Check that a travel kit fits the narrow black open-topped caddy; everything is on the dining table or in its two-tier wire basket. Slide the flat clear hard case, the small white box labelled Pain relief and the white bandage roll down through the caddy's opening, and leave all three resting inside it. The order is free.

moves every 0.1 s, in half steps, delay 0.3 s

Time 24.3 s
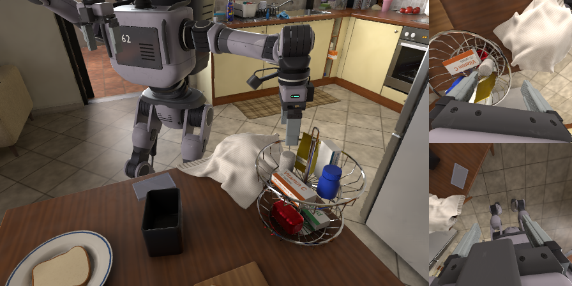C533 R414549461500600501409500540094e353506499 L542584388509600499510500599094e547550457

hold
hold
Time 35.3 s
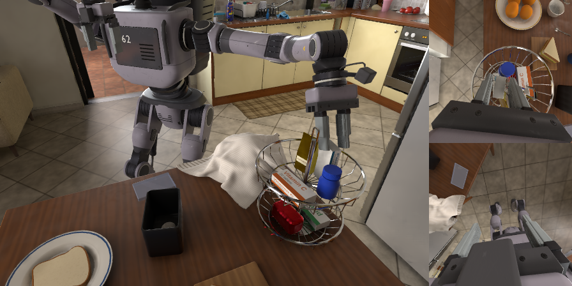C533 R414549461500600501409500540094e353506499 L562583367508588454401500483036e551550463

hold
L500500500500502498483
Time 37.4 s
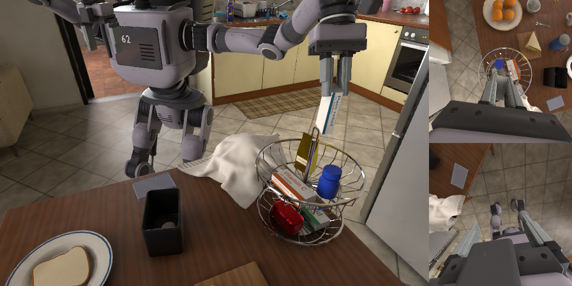C533 R414549461500600501409500540094e353506499 L555550376498591459401503511021e546544456

L390546490504544503500
L391548484502540502500
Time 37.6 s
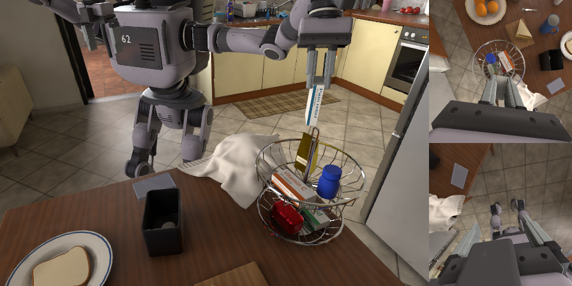C533 R414549461500600501409500540094e353506499 L546552380490593464406503533021e547545457

L396546478502542502500
L395546474501544504500
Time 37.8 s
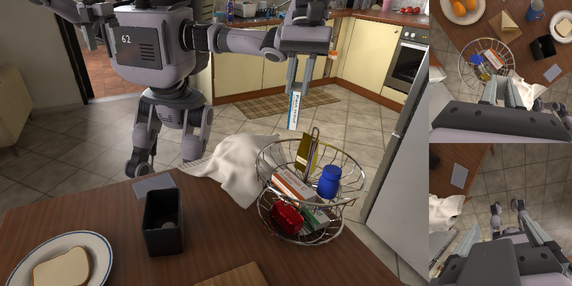C533 R414549461500600501409500540094e353506499 L534557380484594469413502549021e546547456

L397546472499544506500
L397546474497544506500
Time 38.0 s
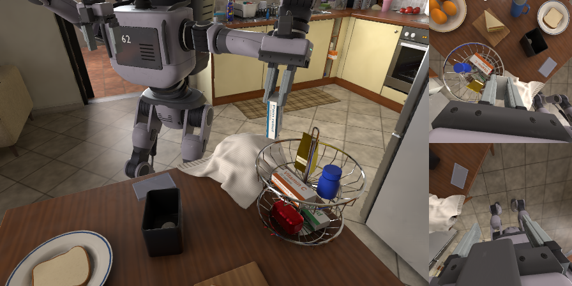C533 R414549461500600501409500540094e353506499 L523562378479594472421501561021e543549453

L397546474497544506500
L397546474497542508500
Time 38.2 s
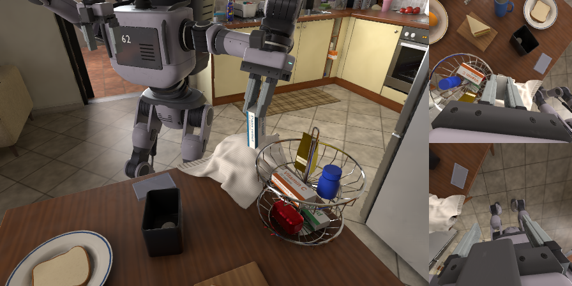C533 R414549460500600501409500540094e353506499 L512567375473593476432499574021e539551449

L399546473495538507500
L401544473495536507500
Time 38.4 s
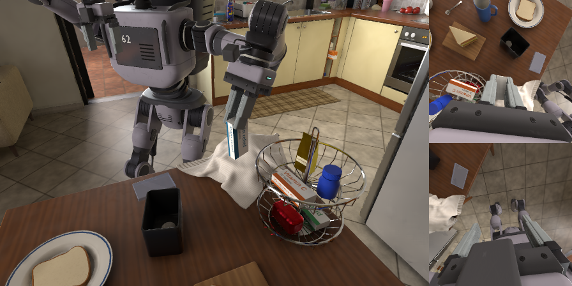C533 R414549461500600501409500540094e353506499 L501571373468593480446499584021e534553445

L399544475495532507500
L403542475495528507500
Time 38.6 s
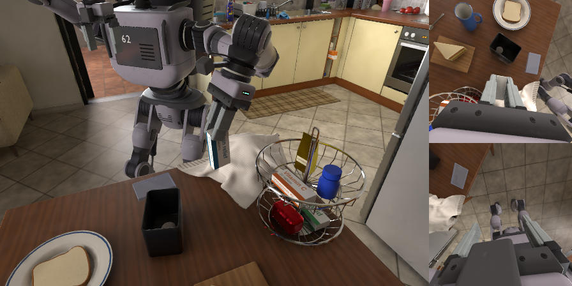C533 R414549460500600501409500540094e353506499 L490577370462591485459498591021e528555442

L420536478495520505500
L442524483495512503500
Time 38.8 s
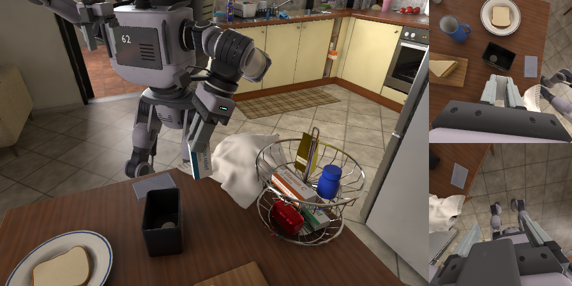C533 R414549461500600501409500540094e353506499 L479581367458590489472499596021e521557438

L471514492498506502500
L492504499
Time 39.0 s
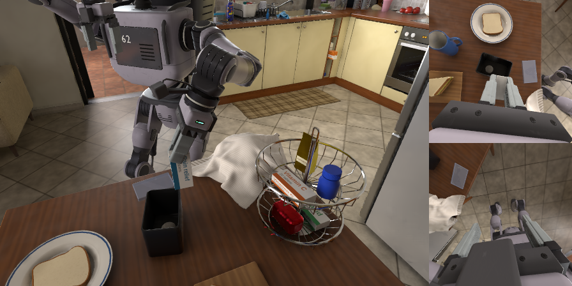C533 R414549460500600501409500540094e353506499 L469586365455589492481500598021e514558435

L500500500
hold
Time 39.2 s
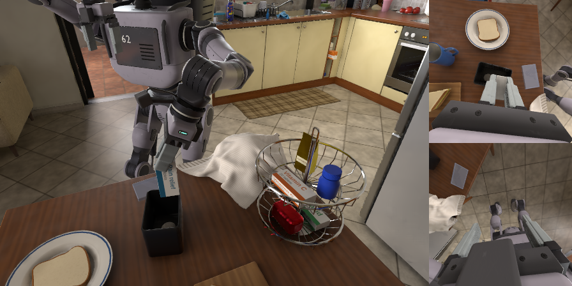C533 R414549460500600501409500540094e353506499 L463588364454588492485501599021e511558434

L500504500
L498520500
